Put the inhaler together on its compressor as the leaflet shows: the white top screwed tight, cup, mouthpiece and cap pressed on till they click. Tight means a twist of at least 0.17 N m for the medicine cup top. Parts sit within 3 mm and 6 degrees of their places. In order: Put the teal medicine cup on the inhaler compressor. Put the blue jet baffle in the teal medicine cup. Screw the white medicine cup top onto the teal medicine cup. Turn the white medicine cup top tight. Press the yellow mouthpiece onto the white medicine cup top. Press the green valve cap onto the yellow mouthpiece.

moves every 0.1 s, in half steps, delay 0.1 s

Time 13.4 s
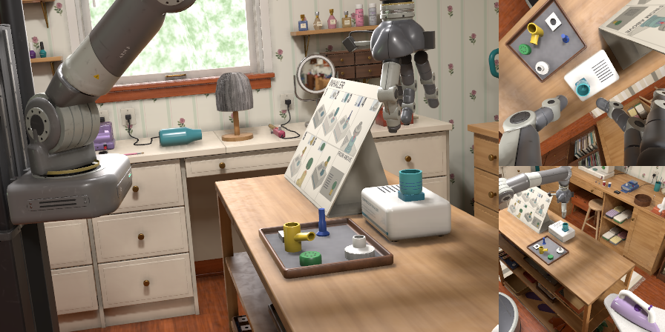C512 R564537548501600501548499588051t500462675i530623658m500536678r470623659e466470542

R406498511500464500500r500501499
R406534511500464502500i500502498
R416558509500464502500i500504497
R428574508500464502500e450484479
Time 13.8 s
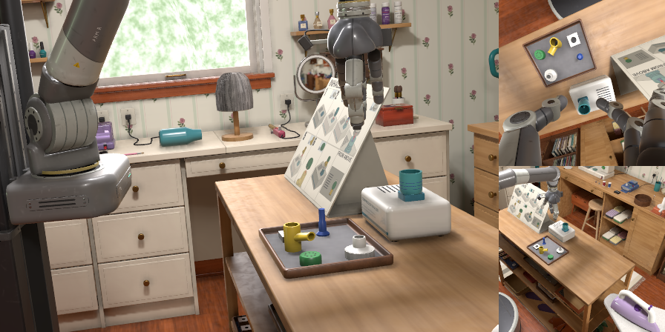C512 R544538550501600500522500598051t500462675i530622660m500536678r470624657e449456539

R436582508500466502500i500502498e464494475
R446590506500466502500e478502474
R456592506500466500500e492510473
R468586505500468500500
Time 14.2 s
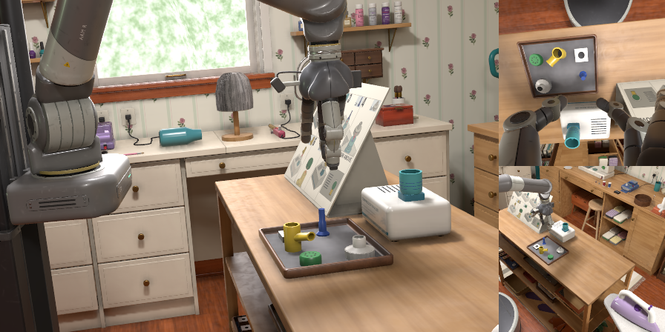C512 R531557551500600500495500600051t500462675i530625657m500536678r470624657e440454535

R480572502502474500500
R490554500502482500500
R498534498500488500500
R498516500
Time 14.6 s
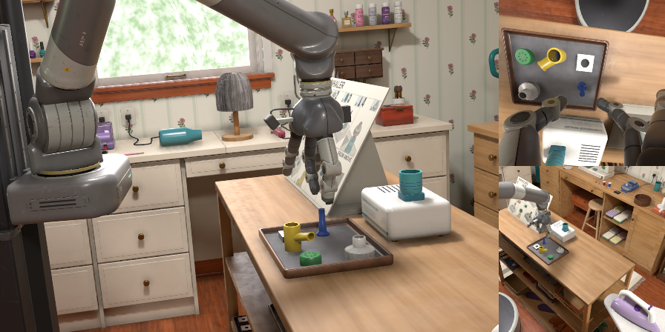C512 R528572552500600500476500597051t500462675i530625657m500536678r470624657e442459529

hold
R500500500
hold
R500502500t500503500m500497500
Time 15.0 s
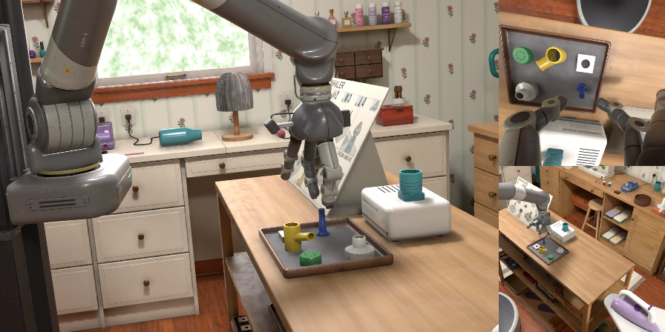C512 R527573552500600500476500597051t500462675i530625657m500536678r470624657e443459529

R500512498t500504500m500496500
R500522498
R500526500t500504500m500496500
R500526500t500504501m500496501
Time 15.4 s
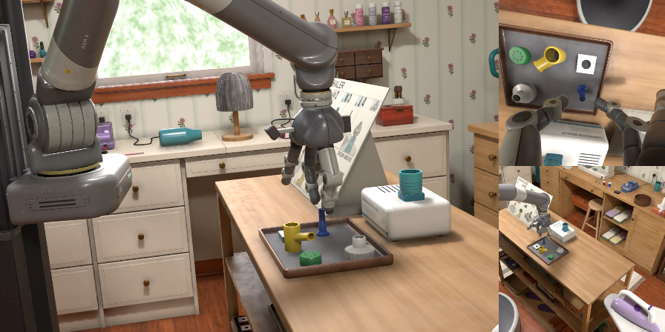C512 R527576551500600500476500597044t500465675i530625657m500533677r470624657e444460529

R500518500m500496501
R500512500t500506499i500498502m500491498r500498502
Rt500501500i500499500m500498500r500501500
Rt500501500i500500499m500501500
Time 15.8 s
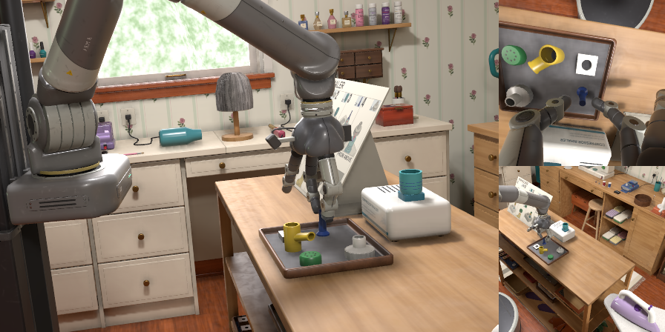C512 R527580551500600500476500597033t500470676i530624657m500526677r470624658e445461528

Ri500501499m500503501
hold
Rt500504500m500496500
Rt500505500
Rt500505500m500495500
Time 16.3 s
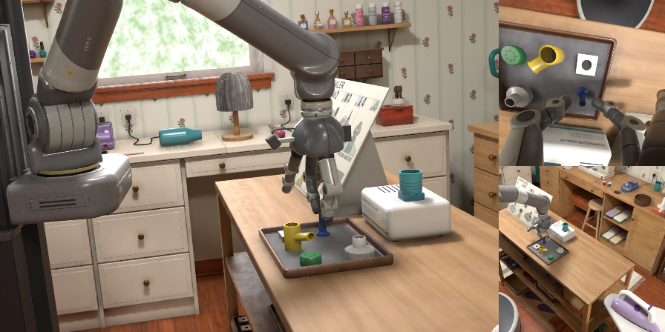C512 R527580551500600500476500597034t500470676i530625657m500528678r470624658e445461528

Rt500505500m500495500
Rt500505500m500495500
Rt500505500m500495500
Rt500505500m500495500
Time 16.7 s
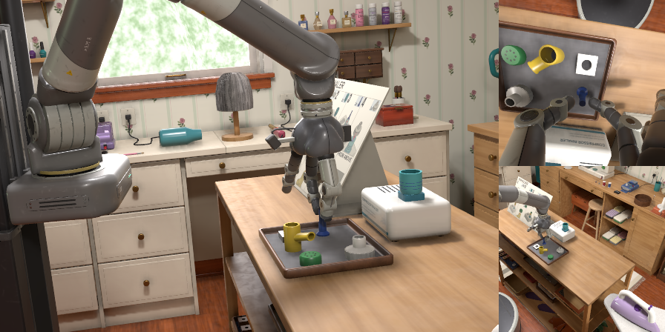C512 R527580551500600500476500597022t500476676i530625657m500521678r470624658e445461528

Rt500505500m500495500
Rt500505500m500495500
Rt500505500m500495500
Rt500505500m500495500
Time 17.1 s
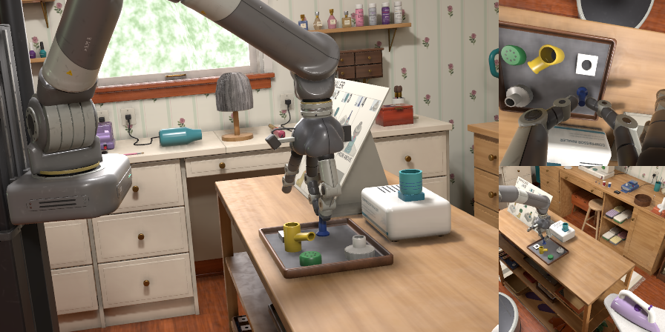C512 R527580551500600500476500597011t500481676i530625657m500516678r470624658e445461528

Rt500502499m500497498
Rt500504498i500495504m500492496r500498502
Rt500507496i500493506m500487494r500493506
R500498500i500493506r500490508
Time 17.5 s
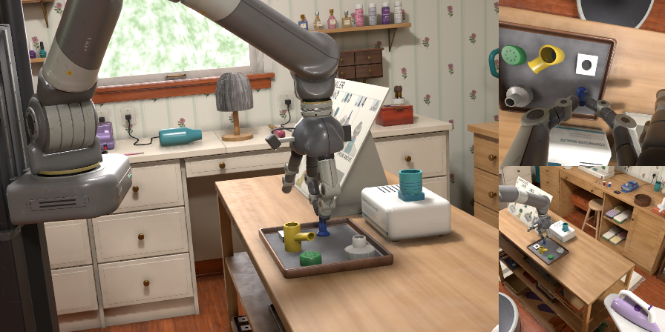C512 R527580551500600500476500597008t500483676i530624658m500515678r470624658e445461528

R500486500t500508497i500492506m500487495r500491507
R504470501i500492506r500492506
R522450499i500492506r500492505
R542436495i500492505r500492505e508500506
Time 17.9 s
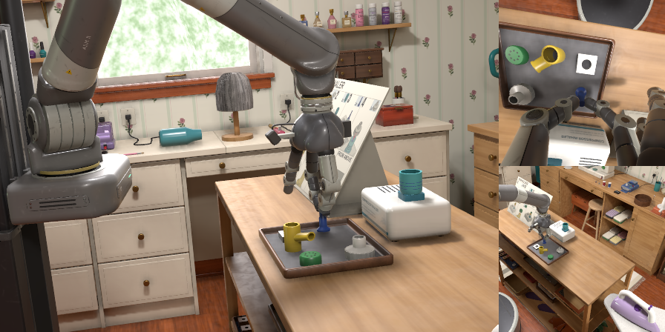C512 R528576551500600500476500597006t500484675i530613666m500514677r470612667e444460529

R562428494i500492505r500493505
R574428491502500502500i500492505r500492504
R580434492i500492505r500495503
R584438491r500499500
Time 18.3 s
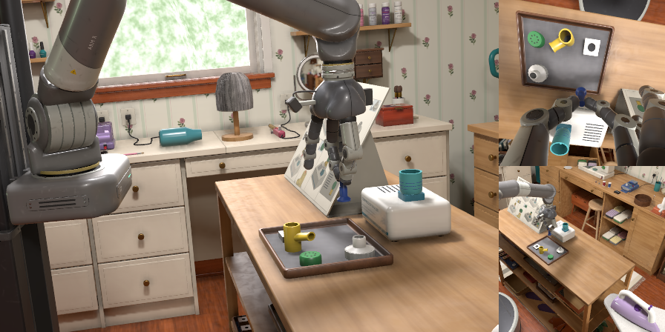C512 R540562550500600501476499597006t500484675i530605671m500514677r470605672e448461531

R586444491500500500500r500497501
R588450490
R582468490500500500500
R570486492r500496502
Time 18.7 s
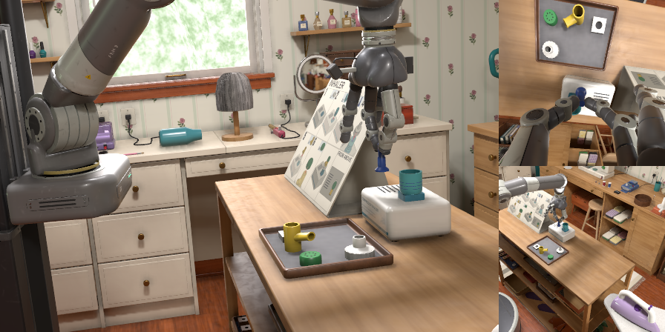C512 R559549548499600502476498597006t500484675i530599675m500514677r470599674e462469536

R546506496
R522518497500500498500
R506514499
hold
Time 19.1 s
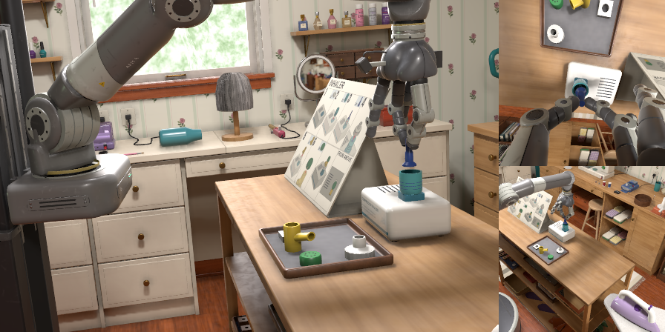C512 R569549547499600503476497597006t500484675i530599675m500514677r470596676e471477540

R500500500
hold
hold
R502502500
R502508500502500502500
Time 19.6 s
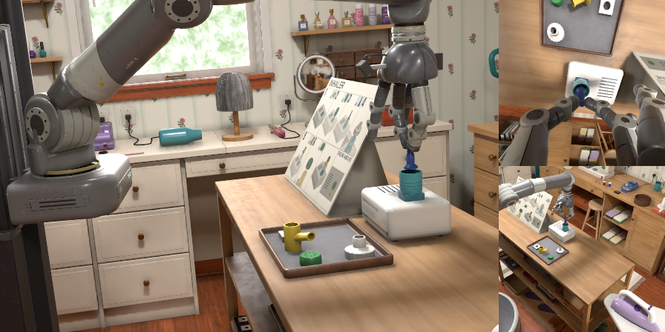C512 R570549547500600503476497597006t500484675i530599675m500514677r470596676e471477540

R502516500e508516490
R500522500
R500524500
R498524502
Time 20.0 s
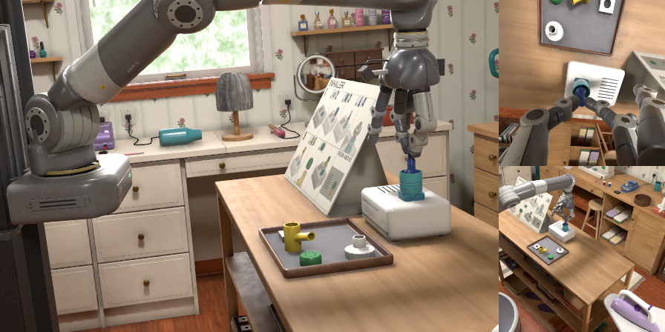C512 R570552547499600504476496597006t500484675i530599675m500514677r470596676e472479538

R500524500
R500522498
R500516498
R500510500
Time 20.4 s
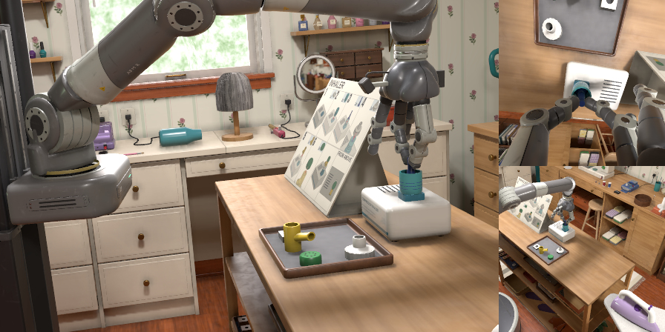C512 R570558547499600504476496597006t500484675i530599675m500514677r470596676e473480537

R500504500
R500502500
hold
hold
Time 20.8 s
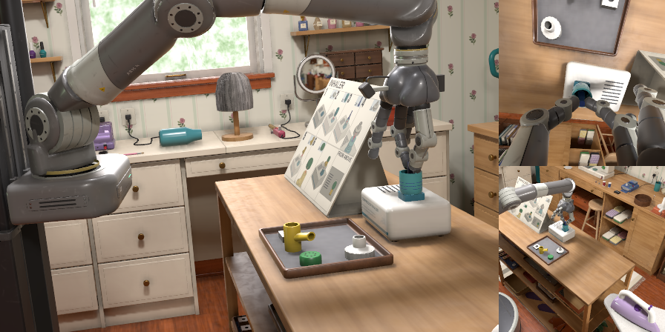C512 R570559547499600504476496597006t500484675i530599675m500514677r470596676e473481537

R500500500t500506498m500491497r500499500
Rt500502499m500497499
Rt500499500m500501500r500501500
R500496500t500498500m500502500r500501500
R500486500t500496500m500503500
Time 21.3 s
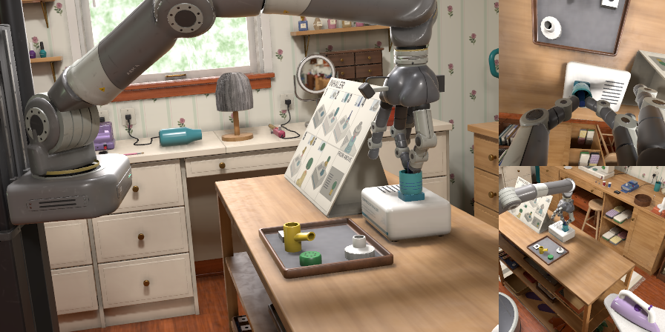C512 R570559547499600504476496597008t500483675i530599675m500515678r470595676e473481537

R497474497t500495500m500504500
R481474482t500488500i500512492m500512500r500514492
R463486465498500500500t500487500i500519488m500513500r500520488
R445508449i500519487r500520487
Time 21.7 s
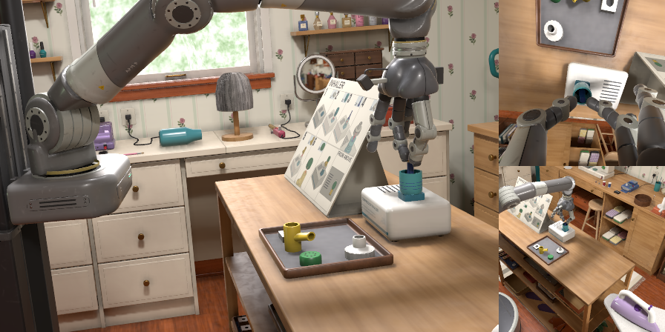C512 R568555545499600503476496597019t500478676i530601674m500520678r470598675e471478536

R435530441498500500500i500514489r500515489
R432542435t500497500r500511492e441480450
R435546439498500498500i500507494m500501500r500507494e444486451
R437548440
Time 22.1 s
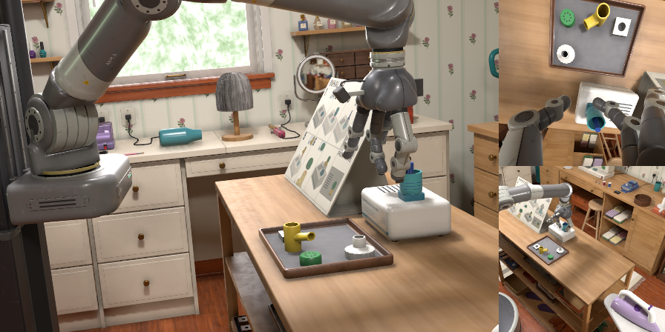C512 R555560533499600502475498597039t500468676i530617663m500530678r470620661e459472527

R443550445r500502498
R453550453i500504496
R463544465498500500500
R477534481i500503497
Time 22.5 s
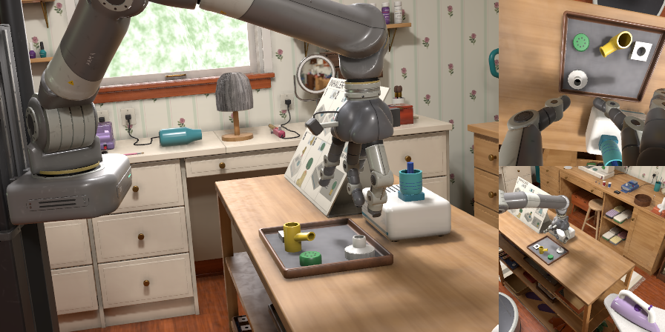C512 R543571521500600501475499597040t500467676i530623659m500531678r470624657e449471519

R490522490i500503497
R497512497
hold
hold
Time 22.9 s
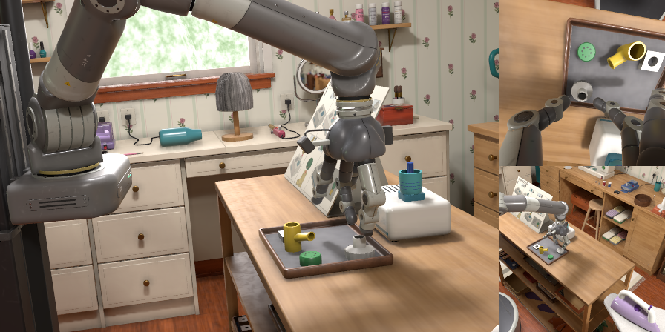C512 R540577518500600500475500597040t500467676i530621660m500531678r470624657e448472517

Ri500503497
R500502500
R498512500
R498522500i500503497
R500526500
